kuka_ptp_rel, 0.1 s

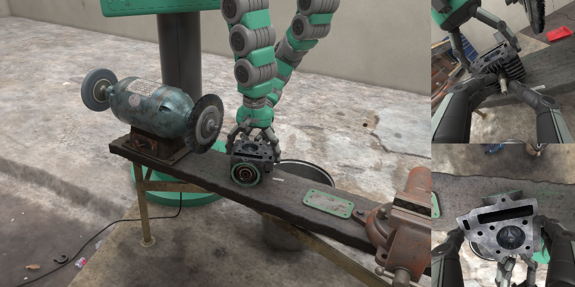R joints -33 27 8 16 -3 11 151, 652 47 511, 2 2 -100, -67 -75 -2, 121, tips 0 -71 146, 12 66 147, -12 70 147. L joints 23 35 -7 28 -41 -34 29, 568 89 487, 80 -53 -26, -58 -62 -53, 20, tips 0 19 145, 12 -19 146, -12 -18 147. Camera 1404 -304 1059, -81 26 -53, 31 95 0

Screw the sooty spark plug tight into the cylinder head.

R: GRIP(106.3)
L: PTP_REL {A1 -0.08, A2 0.01, A3 0.41, A4 -0.10, A5 -0.97, A6 0.17, A7 12.21}
L: GRIP(20.0)
